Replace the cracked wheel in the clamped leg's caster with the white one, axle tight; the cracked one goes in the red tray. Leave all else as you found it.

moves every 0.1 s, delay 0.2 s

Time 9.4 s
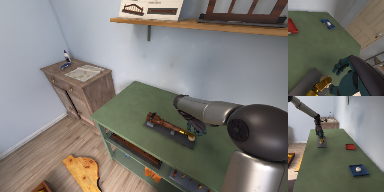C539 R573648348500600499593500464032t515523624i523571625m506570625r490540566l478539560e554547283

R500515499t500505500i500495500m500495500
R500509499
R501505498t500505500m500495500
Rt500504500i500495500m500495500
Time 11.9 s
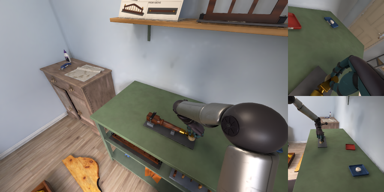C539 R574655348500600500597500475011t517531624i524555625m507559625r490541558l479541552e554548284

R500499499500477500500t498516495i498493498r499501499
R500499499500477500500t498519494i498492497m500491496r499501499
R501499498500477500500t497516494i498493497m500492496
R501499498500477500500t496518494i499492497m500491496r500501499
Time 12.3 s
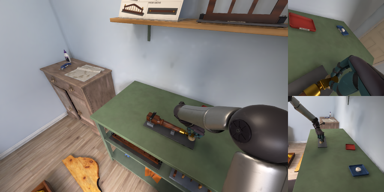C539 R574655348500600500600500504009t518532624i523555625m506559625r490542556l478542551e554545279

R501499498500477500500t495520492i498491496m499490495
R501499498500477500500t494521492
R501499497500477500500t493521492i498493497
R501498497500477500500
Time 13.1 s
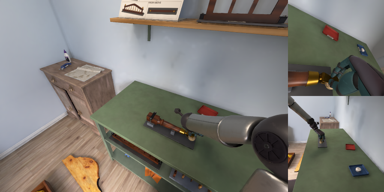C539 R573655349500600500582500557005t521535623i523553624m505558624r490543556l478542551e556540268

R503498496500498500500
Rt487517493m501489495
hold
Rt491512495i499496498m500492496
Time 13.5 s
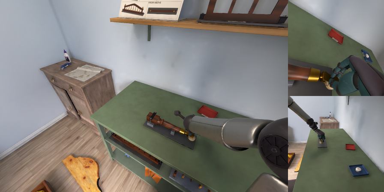C539 R573655349500600500580500560005t521535623i523553624m505558624r490543556l478542551e556540267

Rt496505499i500499500m499497499
Rt500499500i500501500m499501500
Rt500497500i500503500m499503500
R503498497t499495500i500505500m500505500
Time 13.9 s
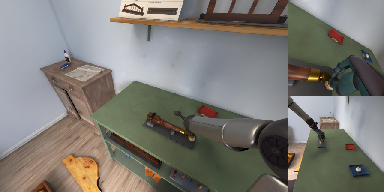C539 R573654349500600500580500560007t522534624i523554625m505559625r490543556l478542551e556540267

Rt495489500i501516500m500511500r500500503l500499504
Rt492488500i501517500m501508500r500499504l500499503
Rt491489500i500512500r500498507l501498506
R500500499t496498501i500503501m501502501r500499504l500499503e504501501
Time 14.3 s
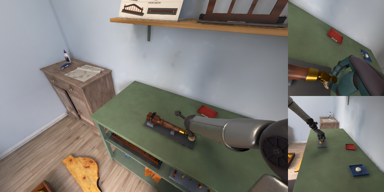C539 R574654348500600500580500560032t517522624i524570625m505569625r490542559l478541554e556540267

R500500499t499502501r500501503l500500503
Rr500500502l500500502
Ri500499500r500500502
R500499499501501500500
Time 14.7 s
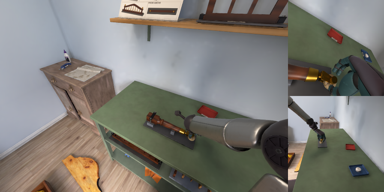C539 R574654349500600500580500560033t515522625i524571626m506571626r490542564l478540558e557540267

R499499499501508500500r500499501l501500501
R498500499500516500500r500499501
R498500499500521500500t500501500
R499500498500523500500r500500501
R500499498500523500500r500500501
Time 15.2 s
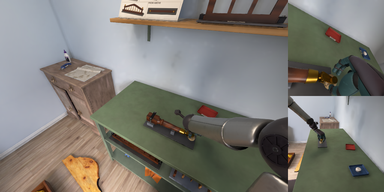C539 R573655349500600500588500547033t515523625i524571626m506571626r490540565l479539559e556541270

R500499498500523500500
R501499498500523500500
R501499498500523500500
R500499499500523500500
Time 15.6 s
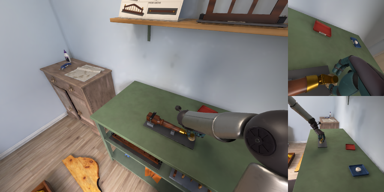C539 R573654349500600500597500523032t515523625i524571626m506571626r490540566l479540559e554543275

R500500499500523500500
R500500499500523500500
R501499499500523500500
R500499499500523500500
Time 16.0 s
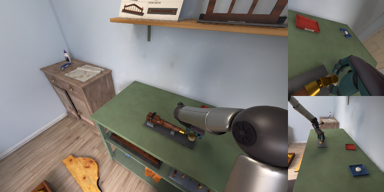C539 R573654348500600500600500494032t515523625i524571626m506571626r490540566l479540559e553546281

R500499499500521500500
R500500498500515500500
hold
hold
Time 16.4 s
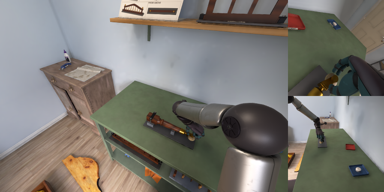C539 R573654348500600500594500467032t515523625i524571626m506571626r490540566l479540559e553549285

hold
Rt500506500i500494500m500494500
hold
Ri500494500m500494500
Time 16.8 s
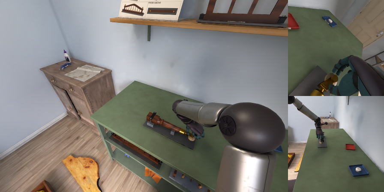C539 R573655348500600500593500463030t515524625i524569626m506570626r490540566l479540559e553549286

R501499499t500505500i500494500m500494500
Rt500505500i500494500m500494500
Rt500505500i500494500m500494500
Rt500501500i500494500m500500499
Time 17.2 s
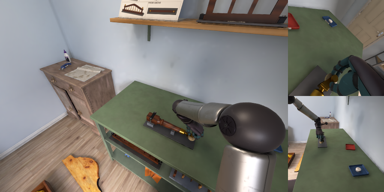C539 R573654348500600500593500464016t515531625i524561626m506562626r490540566l479540559e553549286

Ri500494500
Rt501509497i499496498m500494497
Rt502521493i498492496m500487496r500500497l500500498
Rt503526490i497490495m500485494
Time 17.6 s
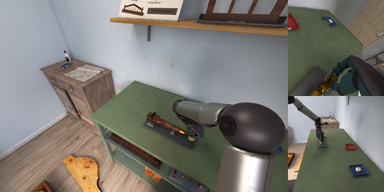C539 R573654348500600500593500464012t515532625i524557626m506562625r490540566l479540559e553549286

Rt502524491r500500497l501500497
Rm499486494r500500497
R500499499500499500500r500500497l501501498
R500499499500492500500r500500497l500500498e504497495
R500499499500484500500
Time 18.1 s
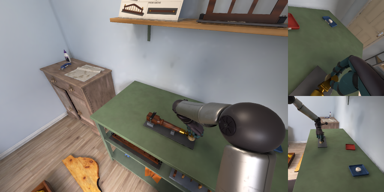C539 R573655348500600500593500464010t515534624i524557625m507561626r490540562l479540556e553549286

R500499498500479501500r500500497l500500498
R500499499500477501500l500501498
R500499499501477500500t500525491i498489496r500501497l500501498
R500499499501477500500t499527489i498487495m499486494l500501498
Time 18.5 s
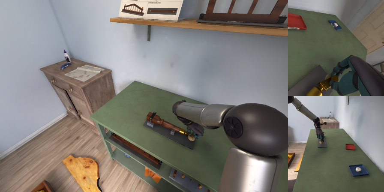C539 R573654348500600500598500482010t517534624i524557625m506560626r490540559l479540554e554547282

R500499500501477500500t498530487i497485494m499485493
R501499500500477500500t497531485i497484493m499484492r499501499l500501499
R501499500500476500500
R501499499500476500500t496530486r499502499
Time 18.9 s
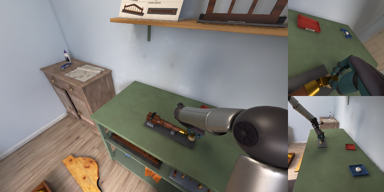C539 R573654349500600500599500514008t520535624i524557625m504559625r490541557l478541551e554544276

R501498499501477500500i496488494
R502498499501477500500
R502498499501477500500t494529486i496488495
R502498499500478500500
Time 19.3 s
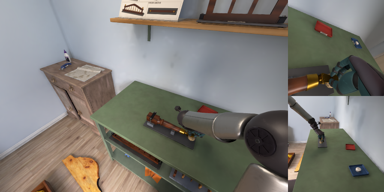C539 R573655348500600500592500539006t520536624i524555624m503559625r490543556l478542551e555541271

R502498499500485500500
Rt494529487m502484492
hold
Rt494529486m503483491
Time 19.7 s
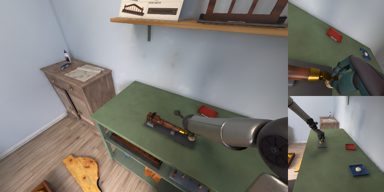C539 R572654348500600500580500560006t518536624i523555625m503559625r490543556l478542551e556540267

hold
Rt497523490i498492496m501485493
Rt502509497i500499499m496491497
Rt506500500i501505501m494498499
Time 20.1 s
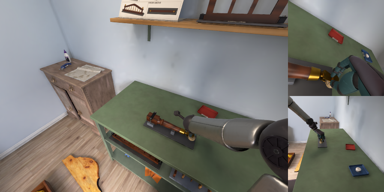C539 R572654349500600500580500560007t512534624i523551623m510562626r490543556l478542551e556540267

Rt505498500i501506501m498500499
R503498498t502496500i500507501m499503500
Rt499489500i501515501m500512500r500498504l501498502
Rt498489500i500515501m501508500r500499504l500499503
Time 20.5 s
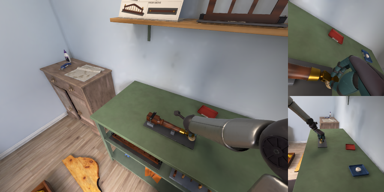C539 R573654349500600500580500560013t517531624i524557624m503562625r490543556l478542551e556540267

Rt498493500i500509501m502505500r500498507l501498506
Rt499499500m502500500l500499504
Rt499502500i500499500r500500504
Rr500500502l500500502
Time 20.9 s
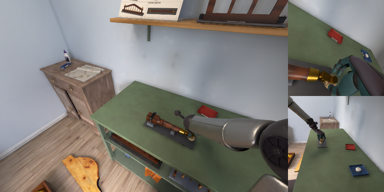C539 R573654349500600500580500560035t516521624i524571626m505571626r490541562l478540556e556540267

Rm501500500r500500502
R502500498
R507499498r500500502l501500501
R512499499l501500501
R517498500
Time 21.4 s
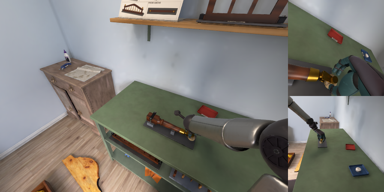C539 R573654349500600500580500560032t515523624i524570625m506571626r490541565l478539558e556540267

R519499502
R519499506
R516499512t500508499
R507499517t503512499
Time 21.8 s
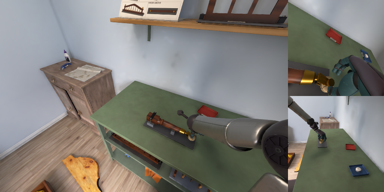C539 R579654350500600500580500560041t513514625i524570625m506571626r490541566l479539559e558540268

R497499519t506513499e506506512
R486500513t508509499
R482500502t506503500
R483499492t501498500
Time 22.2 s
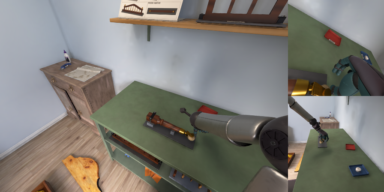C539 R580654355500600500580500560028t514527624i524570625m506571626r490541566l479539559e559542271

R486498486t499495501
R495499483
R504500481t497495501
R513500486t496496500
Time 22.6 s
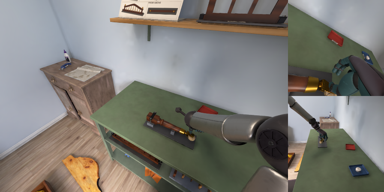C539 R575654353500600500580500560028t518527624i524570625m506571626r490541566l479539559e557541269

R519499494t494498500
R520499504
R517499511t496506499
R508500517t500510499
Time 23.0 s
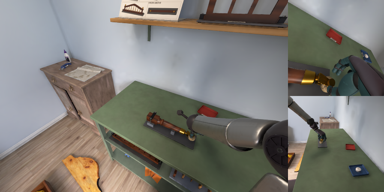C539 R578654349500600500580500560040t514515625i524570625m506571626r490541566l479539559e558540268

R498499519t504511499
R488499513t508509500
R482500504t509504500
R482499494t507500501
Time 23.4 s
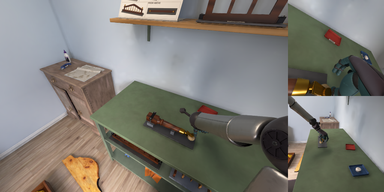C539 R580654355500600500580500560029t509526623i524570625m506571626r490541566l479539559e559542271

R486499487t504497501
R494499483t501495501
R503500481t500495501
R513500487t498495501
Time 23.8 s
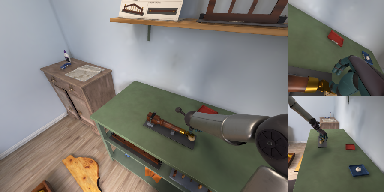C539 R574654352500600500580500560028t519528624i524570625m506571626r490541566l479539559e557541269

R519499494t495496500
R521500503t494500500
R518500509t493506499
R510500516t495513499
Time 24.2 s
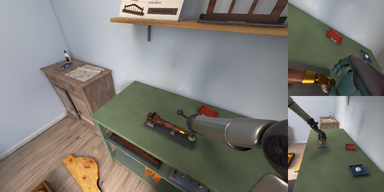C539 R578654349500600500580500560041t519514625i524570625m506571626r490541566l479539559e558540268

R501499519t500517498
R490499515t506516499
R482499507t510509499
R481499496t508502500
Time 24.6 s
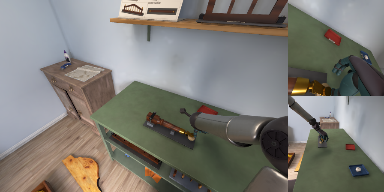C539 R581654354500600500580500560030t508525623i524570625m506571626r490541566l479539559e559542271

R485499488t505498500
R493499483t502496501
R502500481t500495501
R511499486t498494501
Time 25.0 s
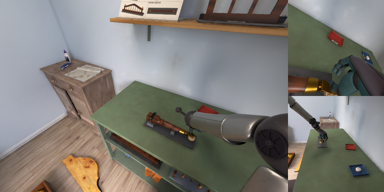C539 R575654352500600500580500560025t519530623i524570625m506571626r490541566l479539559e557541269

R519499492t494494501
R522500501t491497501
R520500508t490503500
R512501515t491511499e510506511
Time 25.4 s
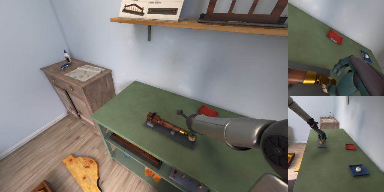C539 R578653349500600500580500560039t522516625i524570625m506571626r490541566l479539559e558540267

R504500519t496518499e508506513
R492499516t504519499
R483499508t510514499
R480500497t510505499
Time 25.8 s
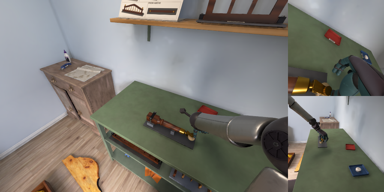C539 R581654354500600499580500560033t504522624i524570625m506571626r490541566l479539559e559542271

R483499489t508499500
R493499483t505495501
R501499480t501492502
R511500485t498492502
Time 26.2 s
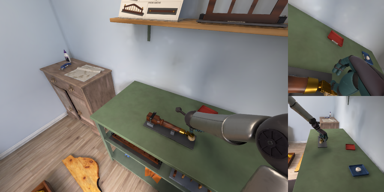C539 R575654353500600500580500560022t518533622i524570625m506571626r490541566l479539559e557541269

R518500492t494492502
R522500500t491495501
R521500507t490502500
R513500515t493509499
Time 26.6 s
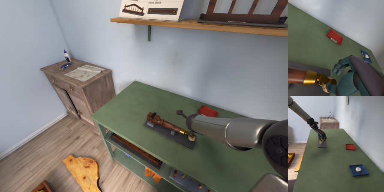C539 R577654349500600500580500560039t521517625i524570625m506571626r490541566l479539559e558540267

R502500520t500512499
R490500515t504508499
R483500507t506504499
R482499496t505500500
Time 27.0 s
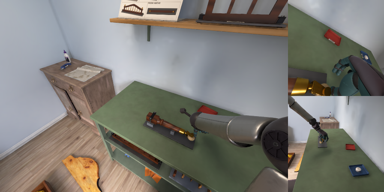C539 R580654355500600500580500560029t510527624i524570625m506571626r490541566l479539559e559542271

R485499489t503497501
R493499483t501496501
R501499481t500495501
R511499485t499496500
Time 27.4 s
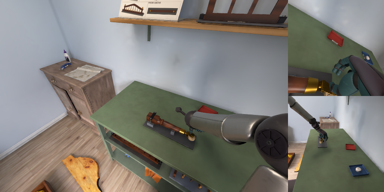C539 R574654352500600500580500560029t517526624i524570625m506571626r490541566l479539559e557541270

R518499492t497498500
R520500501
R517500509t498505499
R510500516t501508499
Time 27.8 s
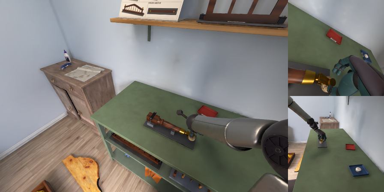C539 R579654349500600500580500560039t513517625i524570625m506571626r490541566l479539559e558540267

R501499520t504508500
R491499518t505505500
R483499512t505501501
R479499501t502499500
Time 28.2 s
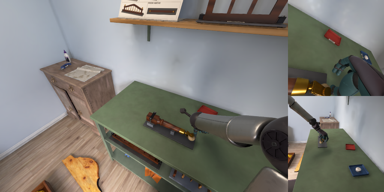C539 R581654354500600500580500560030t513526624i524570625m506571626r490541566l479539559e559542271

R478499491t500498500
R485499480
R494499474t499498500
R501500479
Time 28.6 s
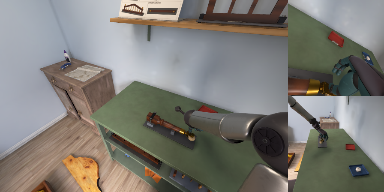C539 R573654354500600500580500560031t516525624i524570625m506571626r490541566l479539559e556541270

hold
R501500497
hold
hold
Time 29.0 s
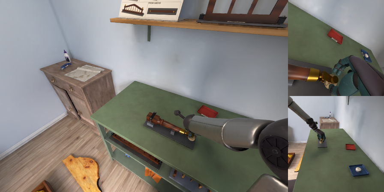C539 R573654349500600500580500560032t515523624i524570625m506571626r490541566l479539559e555540267

Rt500504500i500495500m500494499
hold
Rt500504500i500495500m500494500
R500498498t500504500i500495500m500495500
Ri500495500m500495500
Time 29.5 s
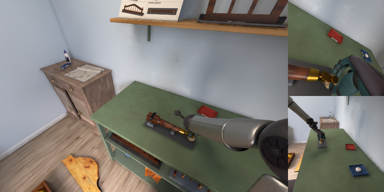C539 R573654349500600500580500560023t515527624i524565625m506565625r490541566l479539559e555540267

Rt500503500i500495500m500495500
Rt500503500i500494500m500495500
Rt500499500i500495500m500500499
Ri500494500m500501499
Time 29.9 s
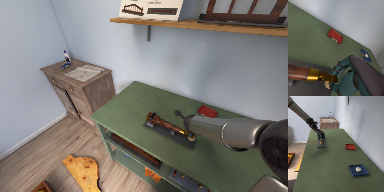C539 R573654349500600500580500560015t515530624i524559626m506561626r490541566l479539559e555540267

Ri500494500
Rt500503500i499498499m500498500
Rt500508499i499497498m500496499r500500498l500500499
Rt500509498m500495499r500500497l500500497
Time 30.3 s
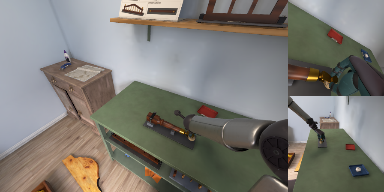C539 R573654349500600500580500560015t515528624i524555626m506562625r490541566l479539559e555540267

R500499499500498500500t500510497i499495498m499495498
R501499499500492500500t500511497i498494498m499494498r500500497
R501499499500484500500t500510497m499494497r500500497l501501498
R501499498501479500500t500510497i499494498m500493497l501501498
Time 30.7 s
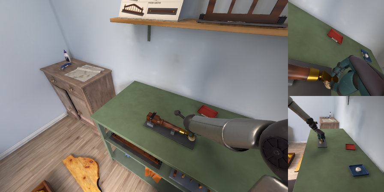C539 R573654349500600500578500562011t515532624i524554625m506561625r490540563l478539556e555539266

R501499498501477500500t501513496i499494498m500492497r500500497l501501498
R501498498500477500500t501515496i499493498l500500498e510498489
R501498498500478500500t501516495i498493497m500491496r500501497l500500498
R501496499500485500500t500516495l500500498
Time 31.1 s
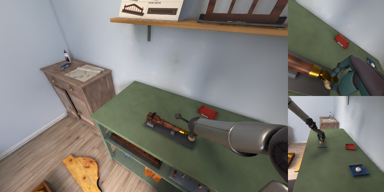C539 R573654349500600500562500579010t516531624i524554625m506560625r490541560l479541554e557538263

R501494499500492500500r500501497l500501498
R501494499r500501498
Rt500511497i499496499m500494498
Rr500501499
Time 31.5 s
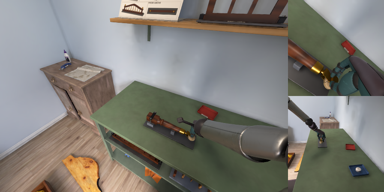C539 R573652349500600500547500588010t516532624i523553625m506560625r490541557l478541552e560538260

Rr500501499
Rm499493497
R501498498
R501491498
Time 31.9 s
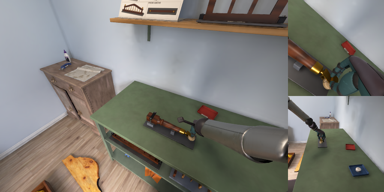C539 R573652349500600500547500588011t516532624i524554625m507560626r490543556l478541551e560538260

R502484498
R508478499501502500500
R517477499500505500500
R534481499500508500500
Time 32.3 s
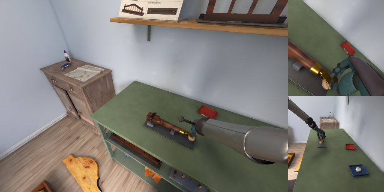C539 R573648349500600500547500588010t516532624i524554625m506560626r490543556l478541551e560537257

R549486500500510500500
R559492500500512500500
R562495500500513499500t499511497
R562498499500513499500
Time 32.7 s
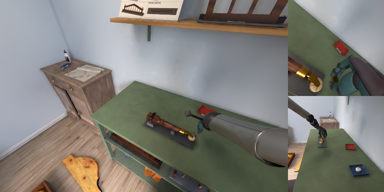C539 R589642349500600500557500582010t516532624i524554625m506560626r490543556l478541551e562537255

R562499499500513499500
R562500499500513499500e523509512
R562501499500513499500
R562502499500513498500t500512496m500492496
